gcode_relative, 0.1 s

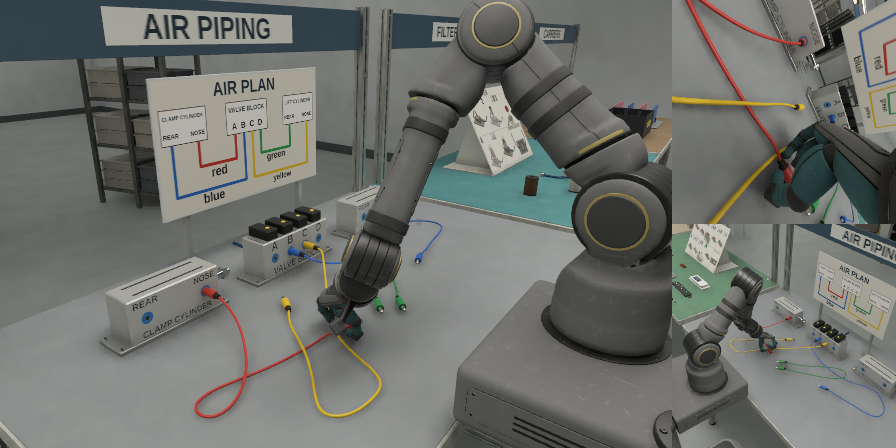R 409 82 0, -7 -33 -94, 98 -20 0, 10, tips 15 23 90, 15 56 92, 5 37 62. Base. Camera -11 650 450, 57 -74 -35, -79 -61 1

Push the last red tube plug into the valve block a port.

G91 G1 X0.0 Y0.0 Z0.0 A0.0 B0.0 C0.0 S10.7
